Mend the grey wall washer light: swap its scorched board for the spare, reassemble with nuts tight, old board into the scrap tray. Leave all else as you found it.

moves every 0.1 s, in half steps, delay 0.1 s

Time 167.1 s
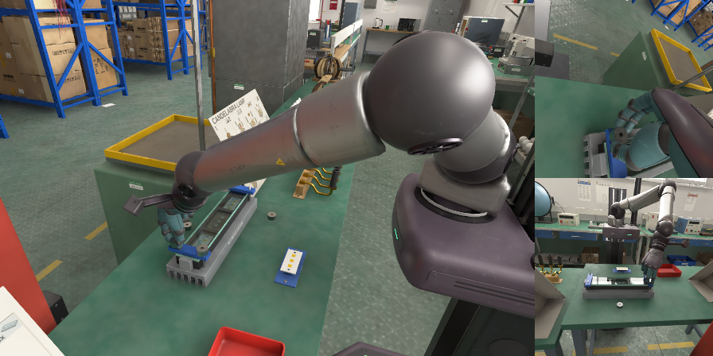C529 R455612384501600500439500579019t515529624i524563626m506563625r490543556l478542551e535514319

R503496501498560501500t500491500i500511499m500509500r500497503l500500503
R500498500500600500500t500495500i500508500r500498506l500499504
R500498500502626499500i500503500r500499504l501497504
R502498499502636499500r500500503l501498505
R504498503502638499500r500500502
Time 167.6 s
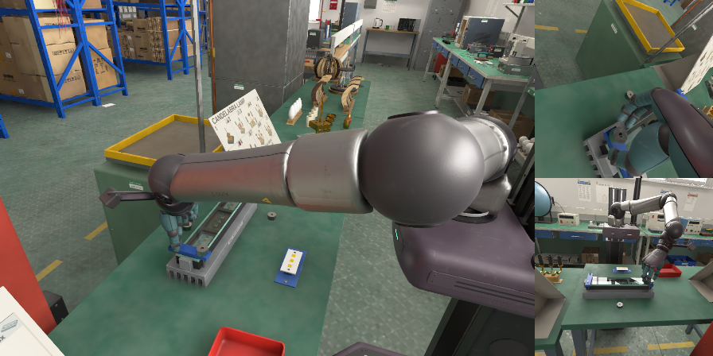C529 R455612383501600499482501598038t515520624i524574625m506573625r490540561l478540555e534531312

R505498504502636499500r500500502
R505496504502634499500r500500502l500500502
R505496504500632500500r500500502
R504496503497632499500r500500502
R504498503497632499500r500500502
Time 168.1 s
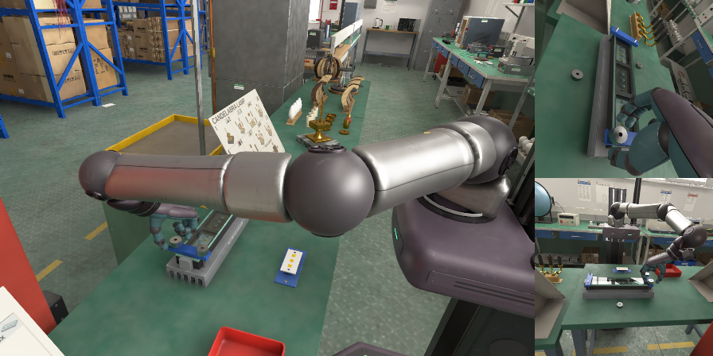C529 R455612383499600500573500569038t515521624i524573625m506573625r490540564l478539559e518543329

R504496503497634499500e446488633
R503496505497634499500e459470628
R502494503497636499500
R502494503498638501500e486442590
R501494502497640502500
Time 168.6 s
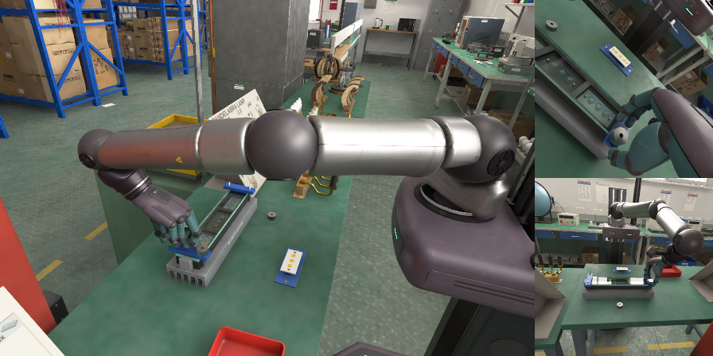C529 R455613384500600501598501478038t515521624i524573625m506573625r490540566l478539560e507541354

R502494499497642502500
R502496499497642502500
R502496499498642501500
R501496502498640501500
R503496501498636501500
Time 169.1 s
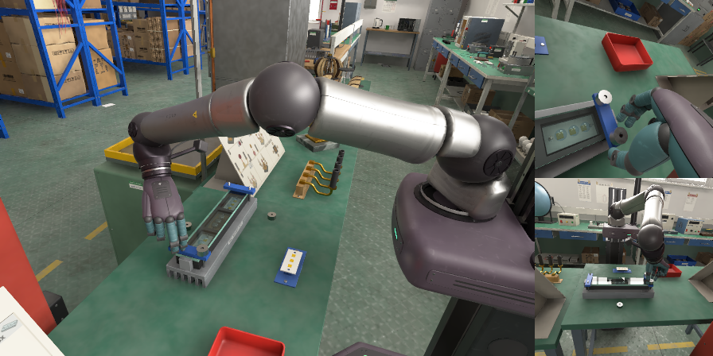C529 R455612383500600501531501405038t515521624i524573625m506573625r490540566l478539560e508526360

R503496501498634501500
R503498501501630502500
R504498503501628502500
R504500503501628502500e550456425
R504500503501628502500
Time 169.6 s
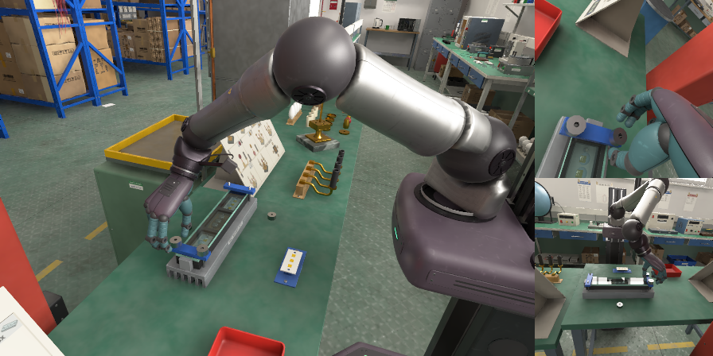C529 R455612383500600500437501422038t515521624i524573625m506573625r490540566l478539560e516512351

R504500503501628502500
R504498503503632501500e563480411
R504498503501618502500
R501496502501578502500
hold
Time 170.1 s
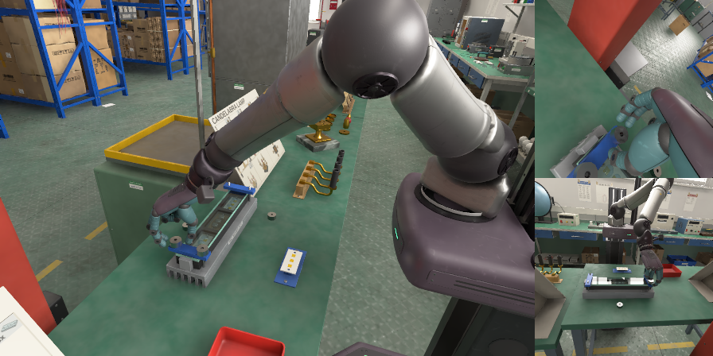C529 R455613384501600500400501505038t515521624i524573625m506573625r490540566l478539560e528506334

hold
R500498500503502501500
hold
hold
Rt500503500i500496500m500497500
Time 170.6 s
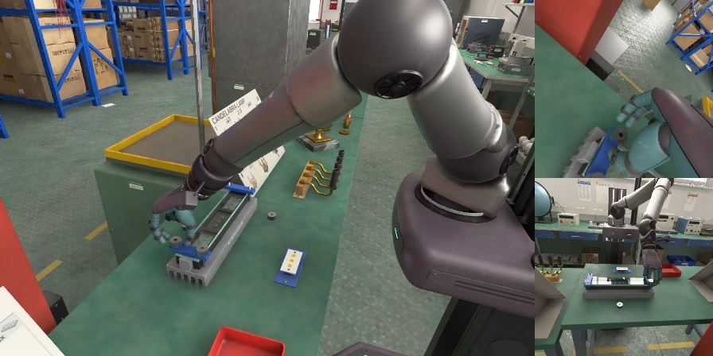C529 R455613384500600500402500522038t515521624i524573625m506573625r490540566l478539560e530505332

R503498501500498500500t500505500i500495500m500496500
Ri500495500m500496500
Rt500504500i500495500m500496500
R503498501500498500500t500504500i500495500m500496500
Ri500495500m500496500
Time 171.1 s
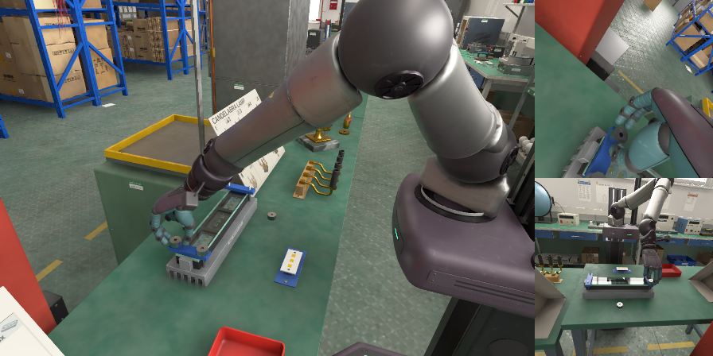C529 R455612383500600501402500521028t515525624i524568625m506569625r490540566l478539560e530505331

Rt500504500i500495500m500496500
R504500503500492500500t500504500i500494500m500496500
R504500503500456500500t500499500i500499500m500496500e479514516
R504500503500416500500t500503499i499497499m500499499
R504500503500386500500t500510497i499494498m500496498r500500498l501500498
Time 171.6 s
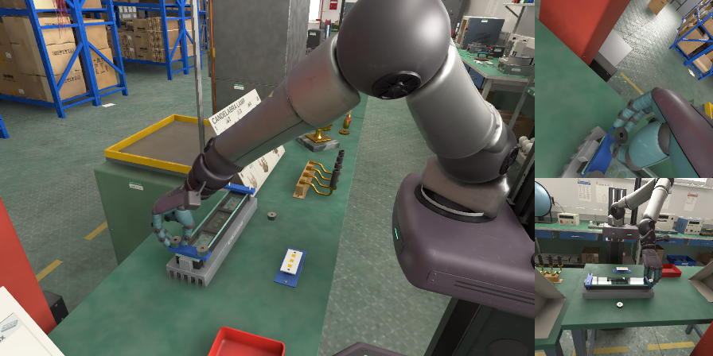C529 R455612383501600501401500513020t515528625i524562626m506564625r490540566l478539560e529506332

R503498501498374501500t501516495i498491497m500494497r500500497e440528581
R503498501498372501500t501517495i498491497m500493498l501500497
R504498503497372499500i498491497r500500497l501500497
R504498503497372499500r500500497
R504498503497372499500l501500498
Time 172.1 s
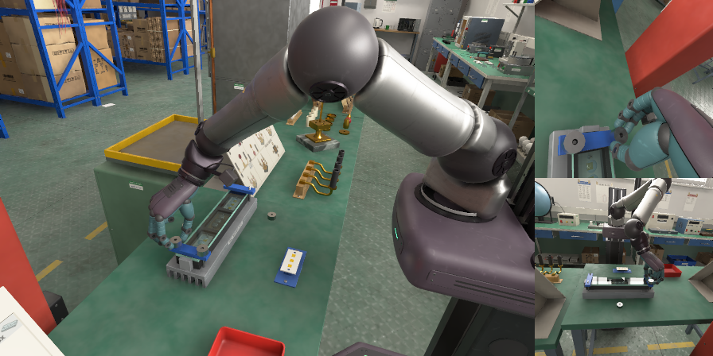C529 R455613383500600502426501432017t516530624i523561625m506562625r490540563l479539557e518511347

R504498503497372499500t500517495r500500497l500500498e458562560
R504498503499370498500
R504498503499366498500r500501497l500500498
R504498503499364498500
R504498503499362498500
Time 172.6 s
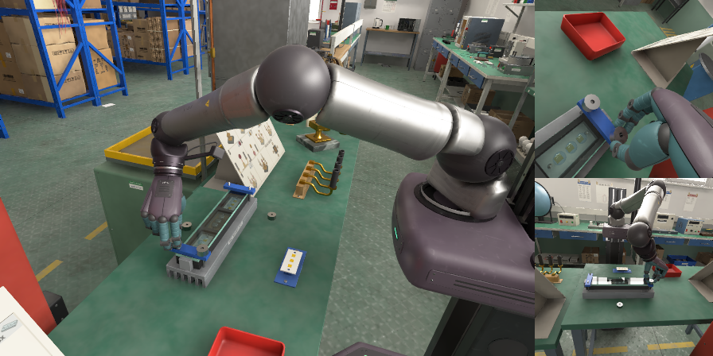C529 R455613383499600501512501401017t516530624i523562625m506562625r490540559l479539554e509524359

R504498503499362498500t500516495i499491497r499501499l500501499
R503498501500362500500
R503498501500362500500
R503498501500362500500t500513496i499493498m500495498r500501499l500501499
R503496501501362497500t501515495i499492497m500494497
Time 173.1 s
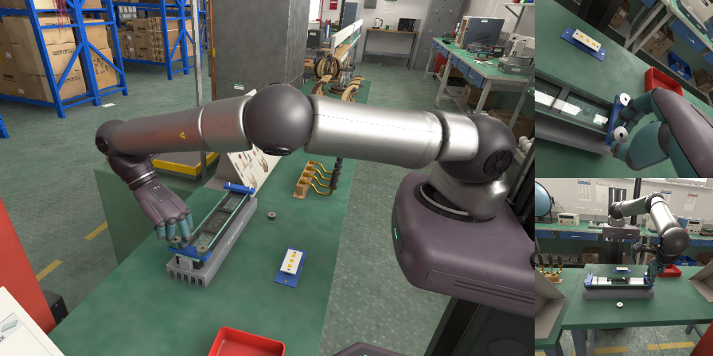C529 R455613384499600500591501459017t515530624i524561625m506562625r490541557l478540552e506536359

R503496501502362499500t501514496i499493498m500495498r500501499l500501499
R503496501502362499500t501516496i498492498m499494498r500501499l500501499
R504496500502362499500t501516495e561494366
R504496500502362499500m500494497e575510358
R504496500502362499500i499491497e588510362
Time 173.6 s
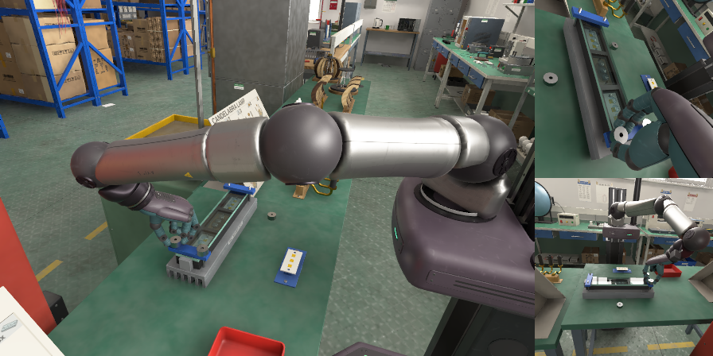C529 R455613384499600499583501556017t515530624i524562626m506562625r490543556l478542551e514536337

R503494501503362501500e592500378
R503492501501362502500
R503492501501362502500
R504494503501362502500
R505496502502370503500
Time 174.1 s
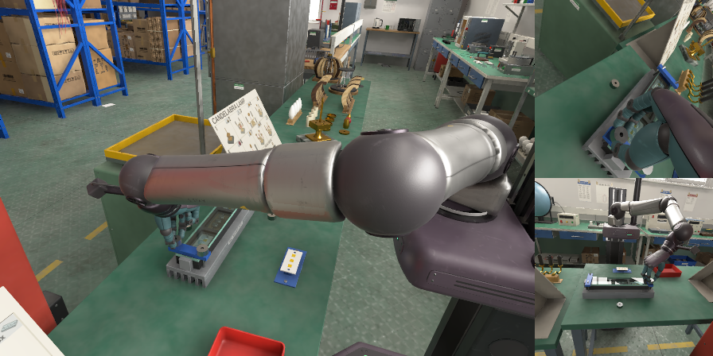C529 R455612383501600498496502600017t515530624i525561626m507563624r490543556l478542551e531532315

R505496502503408505500
R504496500503450505500
hold
Rt502513496i498493497m499494498
Rt502510497i498494498m499495499
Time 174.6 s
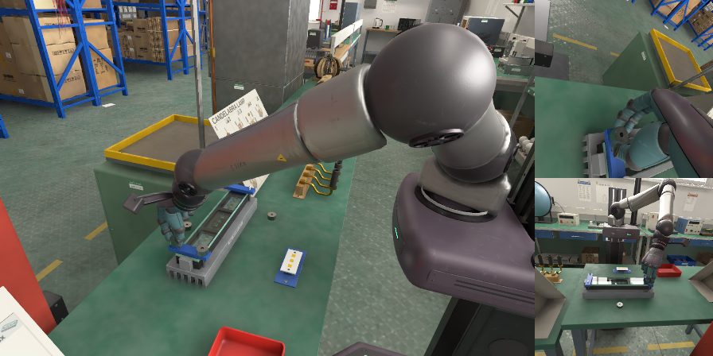C529 R455612383501600500439500579017t514530624i525561626m507563624r490543556l478542551e535512320

hold
R504492503t502511497
R504482503m500496498
R503470501
R503464501
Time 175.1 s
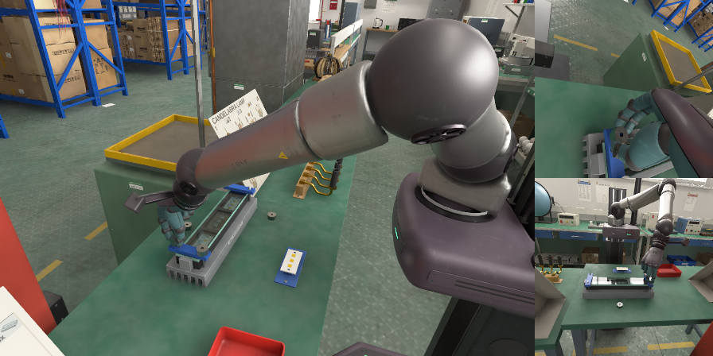C529 R455611384500600500439500579017t515530624i524562626m506563625r490543556l478542551e535511320

R503460498500512500500
R505458493500530500500
R507468484500556500500
R512488475500580500500i499493498
R514508472500598500500t502513496i499492497m500495498
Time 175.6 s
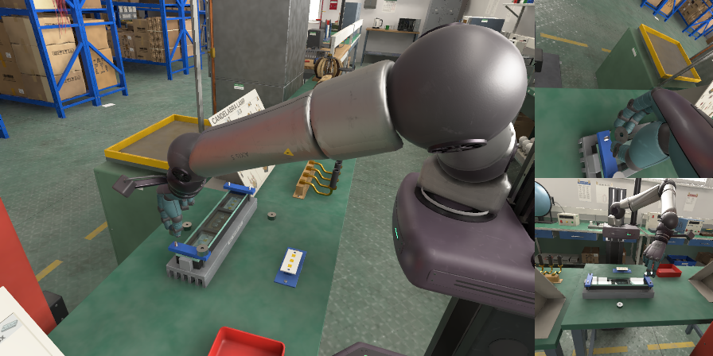C529 R456603382500600500451500587017t515530624i524562626m506563625r490543556l478542551e539514315

R514520472500608500500t502515496i498491497m500494498
R516524471500610500500t502516495
R516524471499612498500
R516524471499612498500
R516524471499612498500
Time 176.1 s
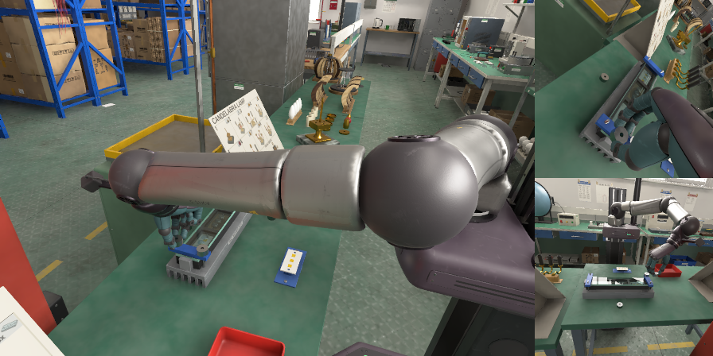C529 R458606376499600500517500599017t515530624i524562625m506563625r490543556l478542551e533534312

R516524471499610498500
R516524471499610498500
R516524471497610499500
R517524472497612499500
R516532471497608499500e457492572
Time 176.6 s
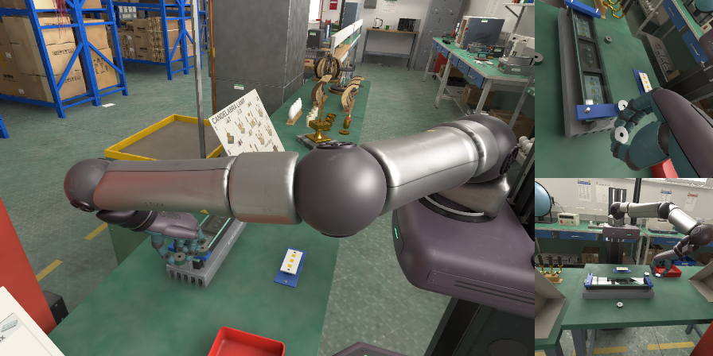C529 R461612369499600501587500548017t515531624i524562625m506563625r490543556l478542551e520541325

R515548473497602499500e462482571
R511566478497582499500e469494560
R508580486497554499500
R505580493498528501500
R503566498
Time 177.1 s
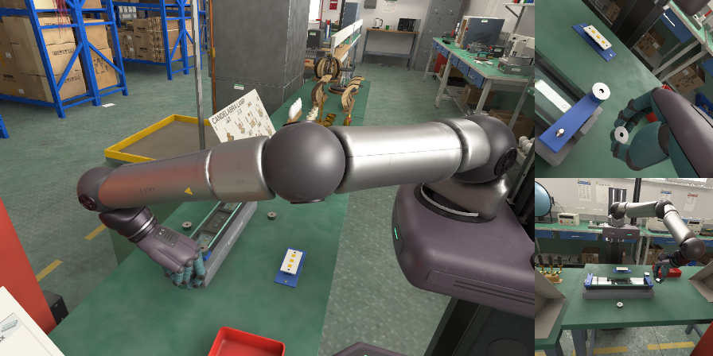C529 R463623364500600501599500484017t515531624i524562625m506563625r490543556l478542551e513541338

R502544499
R503522501t501513497i499492498
Rt501510497i499493498m500496498
hold
hold
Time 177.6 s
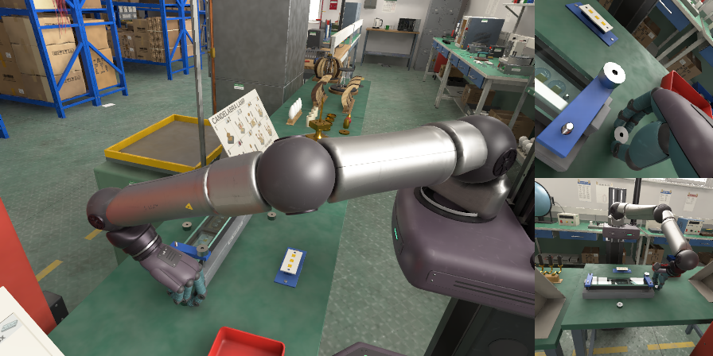C529 R463633363500600500598500479017t515530624i524562626m506562625r490543556l478542551e512546339

Rt501511497m500496499
Rt501508498i499495499m500497499
Rt500503500i500498500m500499500
Rt500499500i500501500m500501500
Rt500497500i500503500m500503500
R501496502t500495500i500505500m500505500
R503476501t500491500i500512499m500510500r500500503l501498504
R504448503500502500500t500494500i500509499m500508500r500499504l500499503
R507414508500506500500r500498507l501498506
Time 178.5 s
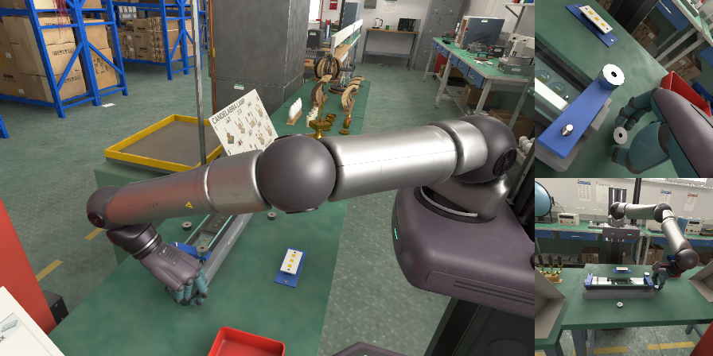C529 R463631363500600500598500479033t515523624i524570625m506570625r490543557l478541552e512545339

R510394517500516500500i500501500r500499504e507426505
R521392541498540501500r500500504l500500503e505408525
R530404563500566500500r500500502l500500502e502398549
R534426570500590500500r500500502l500500502e501402564
R531448560499602498500r500500502
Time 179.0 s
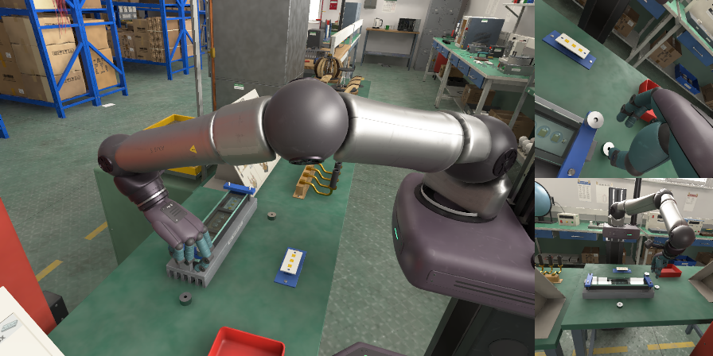C529 R467611370499600500589501454038t515521624i524573625m506573625r490541564l478540558e513529342

R522468540499608498500r500500502
R514482522500610500500r500499501l501500501
R509492511500612500500r500499501
R506494506498612501500
R505496504498612501500
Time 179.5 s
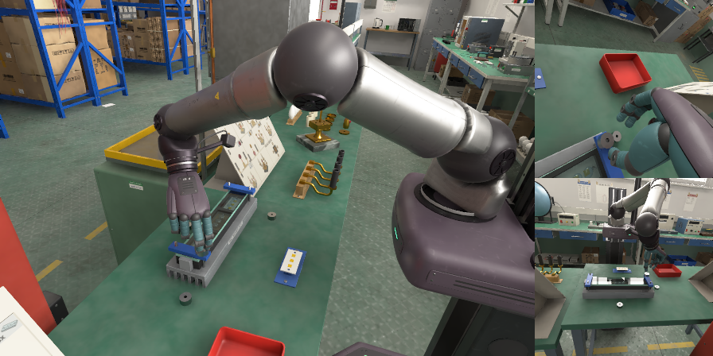C529 R470605377500600501528501404038t515521624i524573625m506573625r490540566l479539560e515515350

R505496504498612501500
R505496504500612500500e538460465
R505496504500612500500
R504496503501610502500
R504496503501610502500
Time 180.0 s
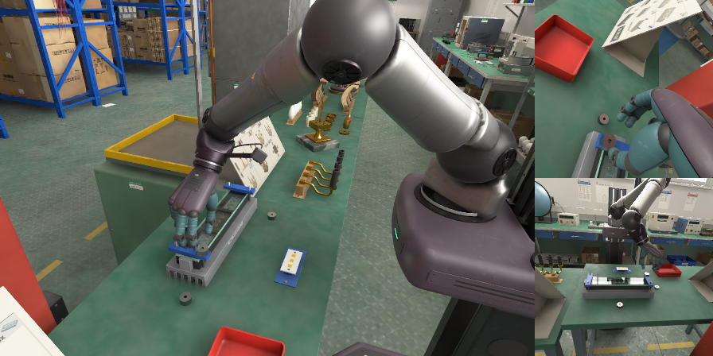C529 R470605378500600500448500415038t515521624i524573625m506573625r490540566l479539560e522505345

R505498504501612502500e558472436
R505498504500612500500
R505498504502612499500e567484426
R504498503503608501500
R503510501503588501500
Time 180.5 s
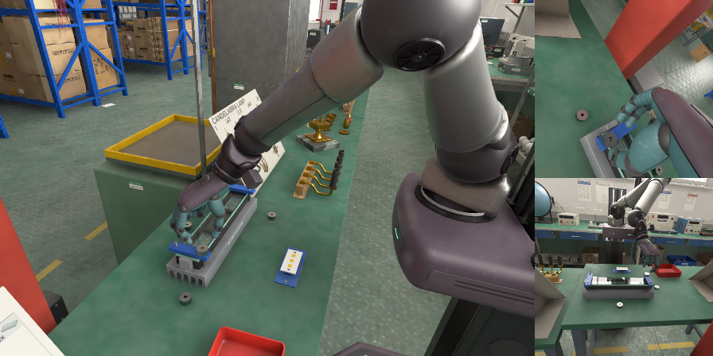C529 R471605378501600500402501481038t515521624i524573625m506573625r490540566l479539560e535499333

R501522502501564502500e526514456
R501522502501536502500e508518473
Re502514483
hold
hold
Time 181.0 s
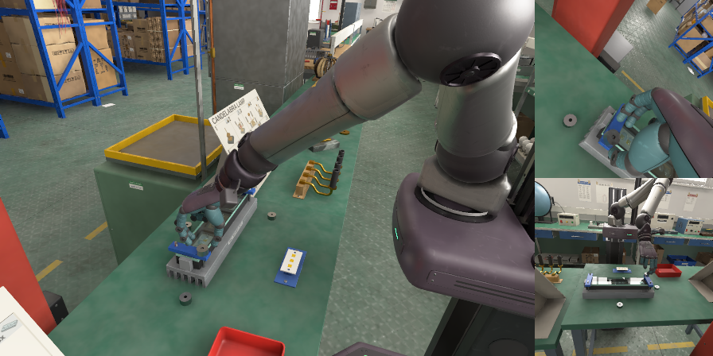C529 R471608379500600500402500518038t515521624i524573625m506573625r490540566l479539560e541500324

hold
R500510500
R500520500
R501526502
R503526501
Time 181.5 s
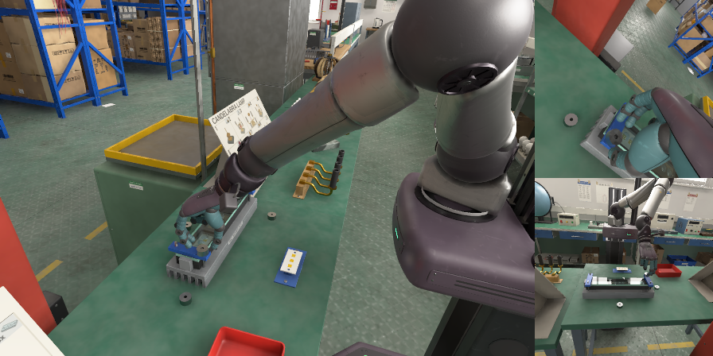C529 R470610378500600500402500518038t515521624i524573625m506573625r490540566l479539560e540502324

R503518501
R503508501
hold
hold
Rt500504500i500496500m500496500
hold
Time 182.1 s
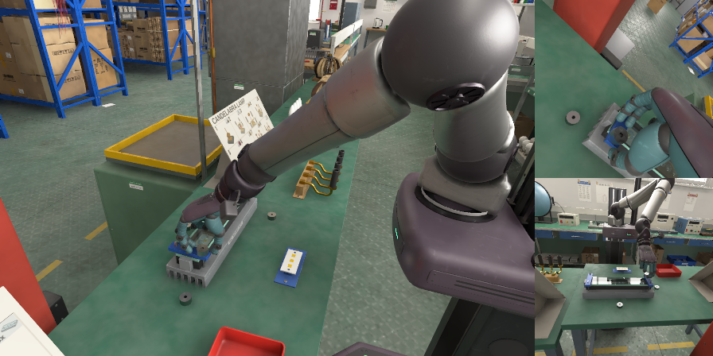C529 R471613378500600500402500518038t515521624i524573625m506573625r490540566l479539560e538505323

Rt500504500i500496500
R501498502500498500500t500504500i500496500m500496500
Ri500496500
Rt500503500i500496500m501496500
R504498503500498500500t500503500i500496500m501496500
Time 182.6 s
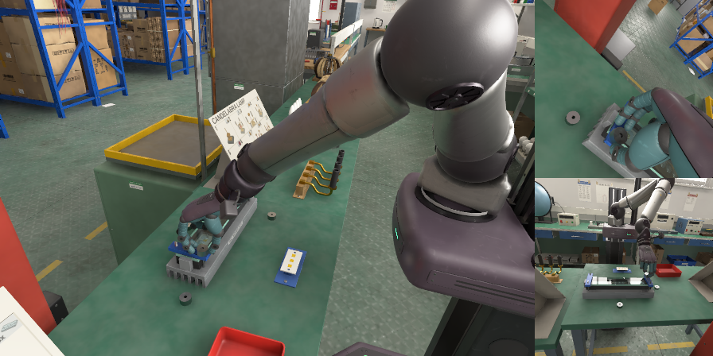C529 R470613378500600500402500517025t515527624i524566625m506567625r490540566l479539560e538505323

R504498503500492500500t500504500i500496500m500496500
R504500503500456500500t500504500i500496500m500496500e475518512
R503500501500416500500t500499500i500495500m500496500
R501500502498386501500t500504499i499499500m500499500e431532557
R504498503498372501500t500511497i499496498m500497498r500500498l500500498
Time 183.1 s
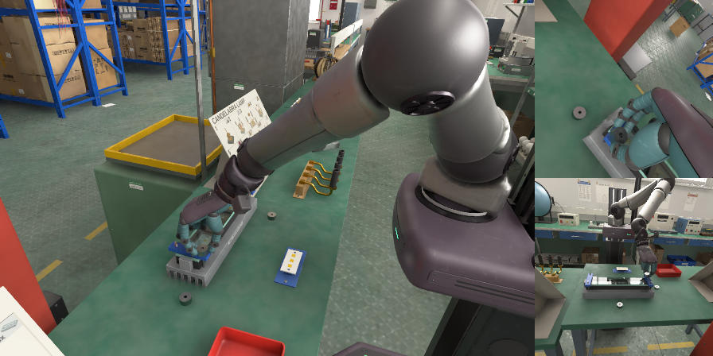C529 R470613379501600501401501487020t516528625i524562626m506562625r490540566l479539560e534507325

R505498502498366501500t501518494i498494497m500495497r500500497e426536577
R504498503498364501500t500518495l501500497
R504498503497364499500i499492498m499494498r500500497
R504496503497364499500r500500497l501500498e448550559
R504496503497364499500l500500498
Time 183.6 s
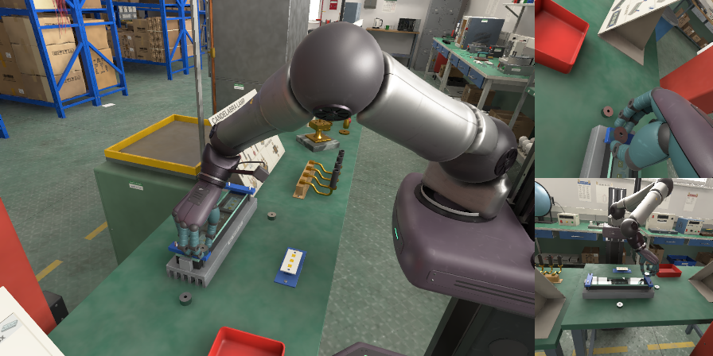C529 R470613379500600501446501416017t516530624i523562625m506562624r490540563l479539557e520514340

R503498501499364498500r500500497l500500498
R503498501499366498500
R503498501499366498500m500493497r500501497l500500498e481536520
R503498501499366498500
R501498502499364498500
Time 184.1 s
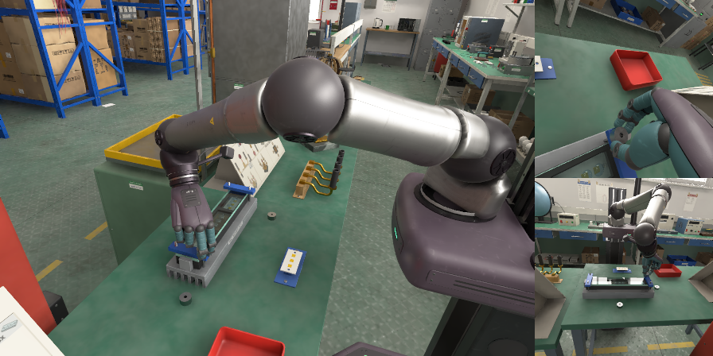C529 R471613379499600500551500414017t515530624i524562625m505562625r491540559l479539554e513524347

R503498501500366500500r499501498l500501498
R503498501500366500500
R503498501500366500500
R503498501502366499500r500502499l500501499
R503498501502366499500e551506406
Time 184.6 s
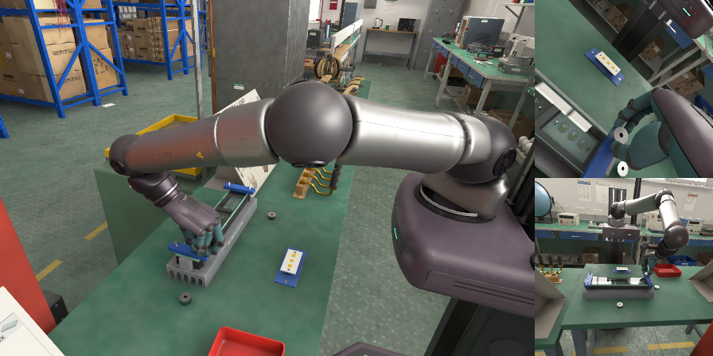C529 R470613379499600499600501496017t515530624i524562625m506562624r490541556l478541551e514529340

R503498501502364499500
R503498501502364499500e580516385
R503498501502364499500e593524382
R503498501503364501500e598516393
R503498501501366502500e599498411
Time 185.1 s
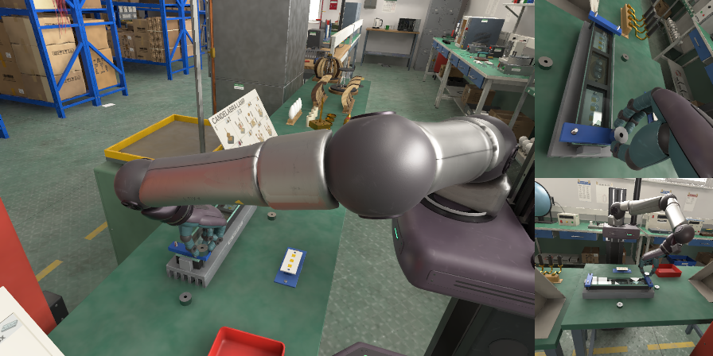C529 R470613379501600499558500582017t515530624i524562625m506562624r490543556l478541551e528531318

R503498501501366502500e591476434
R503498501501366502500
R504498503502364503500
R504498503502372503500
R505496502502410503500
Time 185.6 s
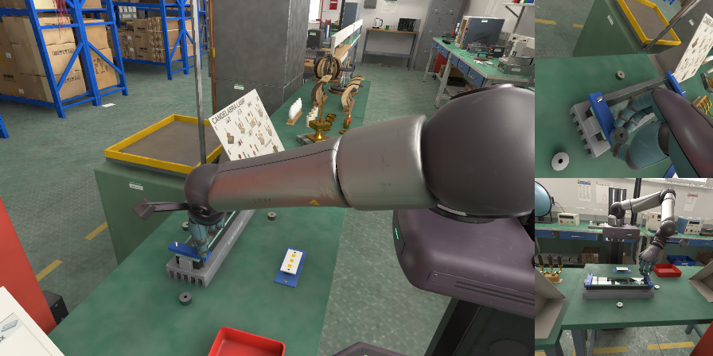C529 R470613379502600499463502593017t515530624i524562625m505562624r490543556l478541551e544522307

R504496503502452503500t500516495m501494498
hold
hold
hold
hold
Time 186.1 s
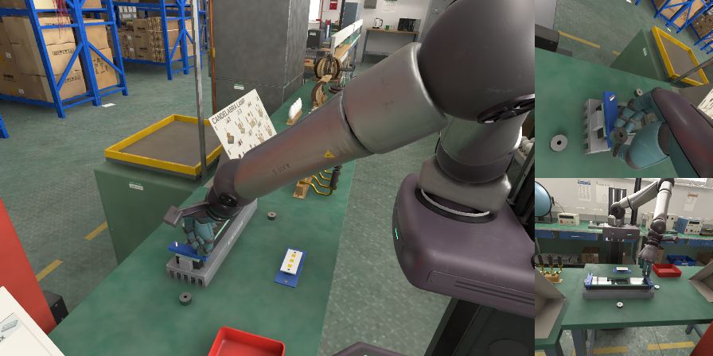C529 R470613379501600500436500577017t515530624i524562625m507562625r490543556l478541551e544505317

R503498501
Rt500512496i499494498m499495498
Rt500504499i500498499m500498499
R503496501500502500500t500499500i500501500m500501500
Rt500497500i500503500m501503500
R503496501500510500500t500495500i500505500m500505500
R502498503500544500500t500490500i500511500m500510500r500498504l500500503
R502498503500584500500t500493500i499509500m500508500r500499504l500499503
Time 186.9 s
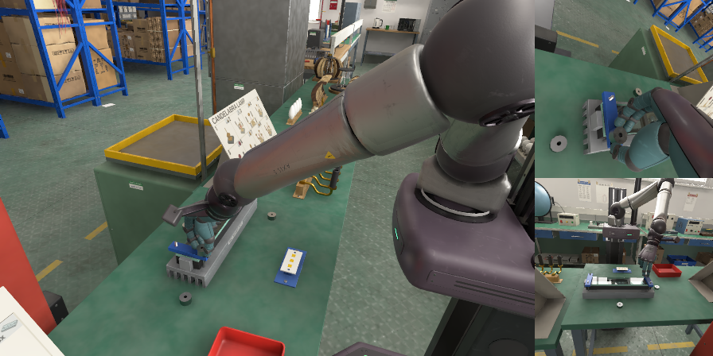C529 R471613379500600500438500579023t515527624i524565625m507566625r490543556l478541551e544506316

R502498499500616500500t500496500i499505500m500505500r500498507l501498506
R501496497501630502500r500500504l500499504
R503496501503634501500r500500504l500500503
R504498503502636499500r500500502l500500502
R505498504501636497500r500500502
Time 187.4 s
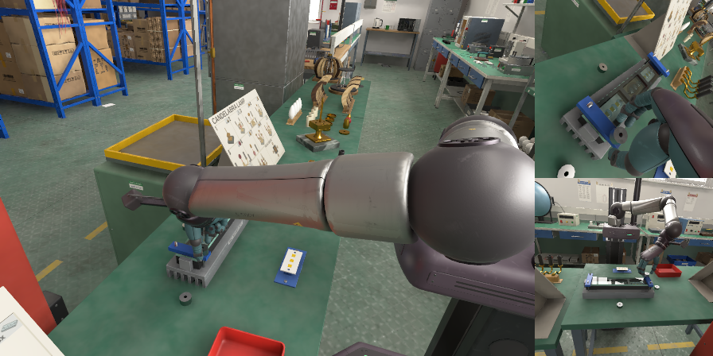C529 R470613378499600500511501599038t515520624i523573625m507573625r490541563l478540557e541533306

R504498503499636498500
R504498503499636498500r500499501l501500501
R504498503497636499500r500499501
R503498505497636499500e421486613
R503496505497636499500r500500501l500500501e435452618
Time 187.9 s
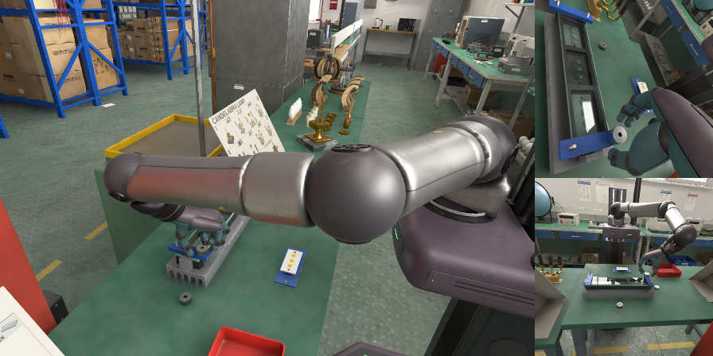C529 R470613378499600501589500545038t515520624i523573625m507573625r490540565l479539559e523540322

R502496504497636499500e447428623
R501494502498636501500e464416616
R503494501498636501500
R503494501498636501500
R502496499497636502500
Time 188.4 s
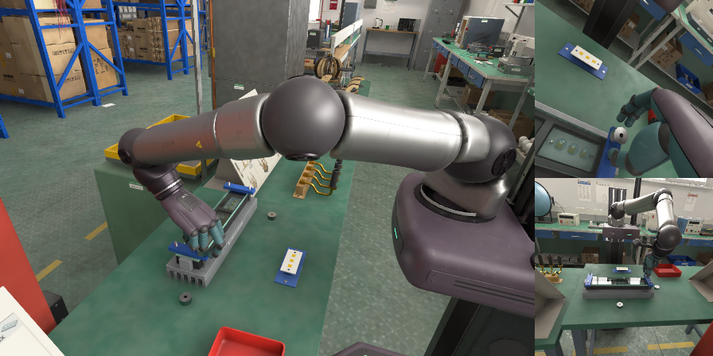C529 R471613379500600501586501449038t515520624i523573625m507573625r490540566l479539560e512527345

R500498500497636502500
R501498502498636501500
R502496503498634501500
R503496501498634501500
R503498501499634503500
